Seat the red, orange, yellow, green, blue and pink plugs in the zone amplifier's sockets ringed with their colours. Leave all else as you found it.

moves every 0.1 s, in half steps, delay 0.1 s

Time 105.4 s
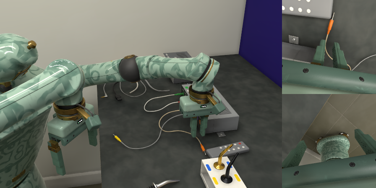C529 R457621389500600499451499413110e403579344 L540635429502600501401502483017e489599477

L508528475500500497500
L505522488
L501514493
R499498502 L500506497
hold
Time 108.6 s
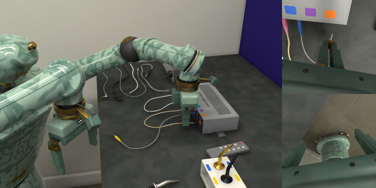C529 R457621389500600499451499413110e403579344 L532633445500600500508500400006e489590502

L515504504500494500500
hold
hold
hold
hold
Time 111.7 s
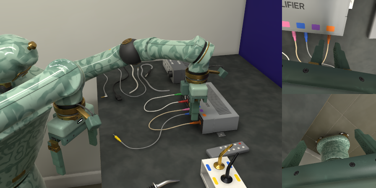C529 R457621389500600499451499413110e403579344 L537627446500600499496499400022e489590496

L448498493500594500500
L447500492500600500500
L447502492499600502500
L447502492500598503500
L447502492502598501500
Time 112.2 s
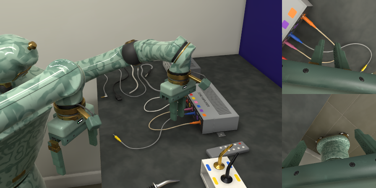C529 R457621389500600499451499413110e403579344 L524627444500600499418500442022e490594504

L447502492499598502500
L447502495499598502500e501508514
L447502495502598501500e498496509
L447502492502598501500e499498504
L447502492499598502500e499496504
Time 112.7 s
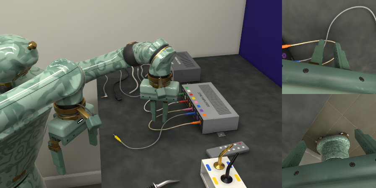C529 R457621389500600499451499413110e403579344 L509627442500600500405500533022e491597507

L448502493499598502500e498494506
L448500493499598502500e499496502
R497498500 L447500492499598502500e500498497
L448502493500598500500e500498497
L448502493500598500500e500498497
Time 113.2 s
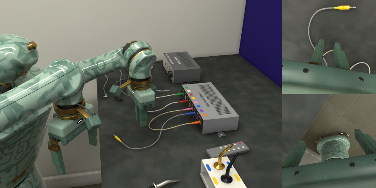C529 R457621389500600499451499413110e403579344 L495628440500600500472500596022e490596508

L448500493500598503500e501500493
L448500493500596503500e501498490
L451502493499590502500e501498490
L458502494500578500500e502502491
L473498495500552500500e501500493
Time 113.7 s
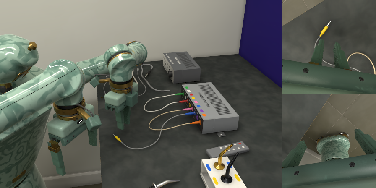C529 R457621389500600499451499413110e403579344 L482629438500600500557500582022e491596506

L484498497499528502500e500498497
L490500499499518502500e499496502
L492500501500516500500
L490498499500516500500
L490498499500514500500
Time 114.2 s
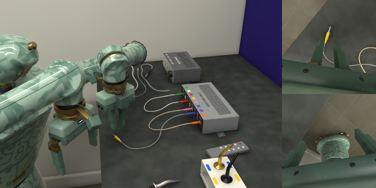C529 R457621389500600499451499413110e403579344 L478629437500600500577500564022e490595505

L494500500500508500500
hold
hold
hold
L500520500
L500544497
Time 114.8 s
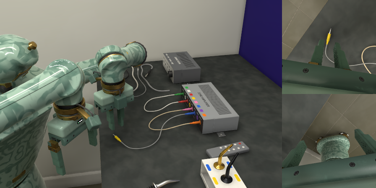C529 R457621389500600499451499413110e403579344 L477630437500600500580500560022e491596505

L501550498
L498544499
L497530500
L499518502
L500508500
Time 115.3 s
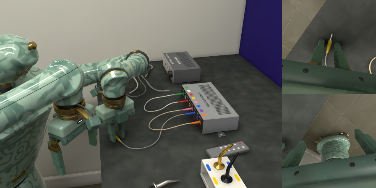C529 R457621389500600499451499413110e403579344 L477641437500600500580500560022e493604505

hold
hold
L500502500
L500500500500500500478
hold
hold
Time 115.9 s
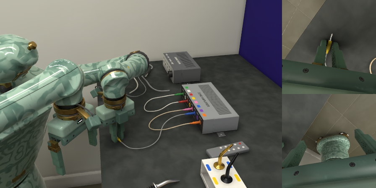C529 R457621389500600499451499413110e403579344 L477641436500600500580500560006e493605505

hold
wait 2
L497496500500498500500
L497478500500488500500
L499456502500474500500
L508442506501452498500
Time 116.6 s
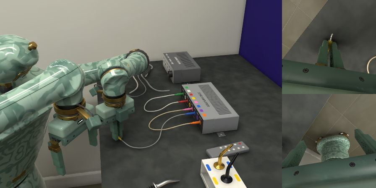C529 R457621389500600499451499413110e403579344 L477638436500600500576500565006e493603505

L515440513501432498500
L526458522500418500500
L537480528500408500500
L541490532501404498500
L541494532501402498500
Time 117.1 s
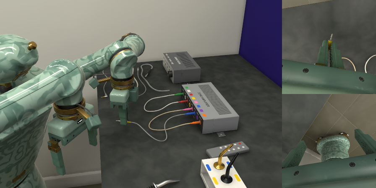C529 R457621389500600499451499413110e403579344 L484628442500600500512500599006e488589511

L541494532501402498500
L543494533501400498500e487488528
L541494532501400498500e494500523
L541496532501402498500e495504522
L541496532501402498500e496506520
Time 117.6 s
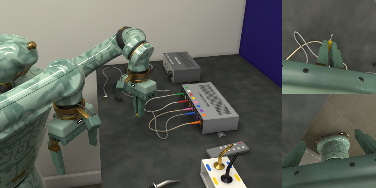C529 R457621389500600499451499413110e403579344 L496627450500600500426500567006e484586520

L541494532501402498500e497508519
L541494532501402498500e497506516
L541496532500400500500e497506516
L544496532500400500500e499506510
L543494533501402498500e498502509
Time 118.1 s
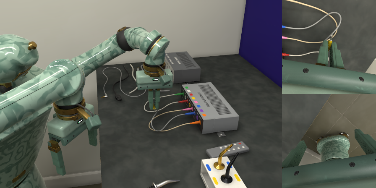C529 R457621389500600499451499413110e403579344 L508626459499600500402499478006e483587525

L541494532501400498500e499504507
L541494532501400498500e500506506
L541496532501402498500e499502504
L541496532501402498500e499502504
L540500531501406498500e500504503
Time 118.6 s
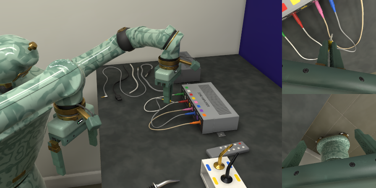C529 R457621389500600499451499413110e403579344 L520625468500600500461500408006e483588527

L539510528501414498500e504510501
L531532519500442500500e509526505
L524546512498472499500e509530508
L519540508500490497500
L515522504
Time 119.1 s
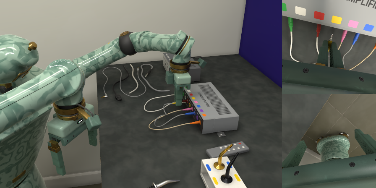C529 R457621389500600499451499413110e403579344 L530632473500600500516500401006e484593527

L507508501
L502502501
hold
hold
hold
L506498502
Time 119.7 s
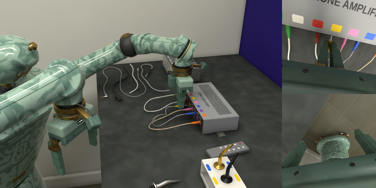C529 R457621389500600499451499413110e403579344 L531634474500600500516500401006e485595527

L513498503
L514498502
L516498503500500500500
L520498504
L525498505
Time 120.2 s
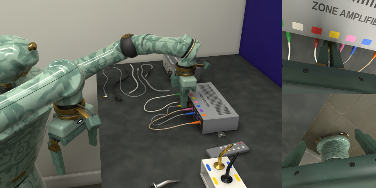C529 R457621389500600499451499413110e403579344 L534634474499600500516500401006e486595525

L519500505501500496500
hold
L502498501
L496498499
hold
